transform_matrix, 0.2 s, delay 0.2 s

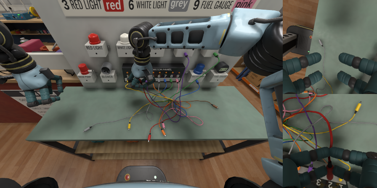R 468 -1 182, 2 0 -100, -35 94 -1, 0, tips 19 -6 108, 19 6 108, -19 11 108, -19 -11 108. L 362 328 221, 0 0 -100, 96 27 0, 25, tips 19 21 109, 19 -21 109, -19 -21 109, -19 21 109. Base. Head 0 48. Camera 132 2 502, 67 0 -75, 0 -100 0
right matrix: -0.937 -0.348 0.017 0.468 -0.348 0.937 -0.001 -0.001 -0.015 -0.007 -1.000 0.182; gripper: 0.000; thumb: 0.019 -0.006 0.108; index: 0.019 0.006 0.108; middle: -0.019 0.011 0.108; ring: -0.019 -0.011 0.108
left matrix: -0.269 0.963 0.000 0.362 0.963 0.269 -0.002 0.328 -0.002 -0.001 -1.000 0.221; gripper: 0.025; thumb: 0.019 0.021 0.109; index: 0.019 -0.021 0.109; middle: -0.019 -0.021 0.109; ring: -0.019 0.021 0.109
base: 0.000 0.000 0.000
head: -0.001 0.838

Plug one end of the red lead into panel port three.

right matrix: -0.997 -0.068 0.027 0.508 -0.068 0.998 -0.005 0.006 -0.026 -0.007 -1.000 0.110; thumb: 0.019 0.001 0.103; index: 0.019 -0.004 0.100; middle: -0.019 0.000 0.100; ring: -0.019 0.000 0.100
left matrix: -0.269 0.963 -0.001 0.363 0.963 0.269 -0.002 0.328 -0.002 -0.001 -1.000 0.221; gripper: 0.026; thumb: 0.019 0.022 0.109
head: -0.003 0.837
